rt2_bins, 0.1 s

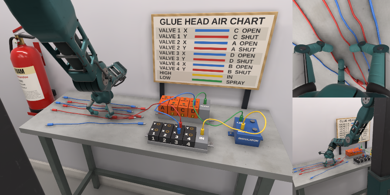R 478 191 5, 7 16 -98, 57 -82 -9, 46, tips 0 -32 137, 27 16 137, -27 15 137. Base. Camera -189 -326 534, 80 35 -48, 37 -93 -5

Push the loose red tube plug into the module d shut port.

0 124 128 128 128 128 128 176 128 128 128 128 128 128 128 128 128 128 128 128
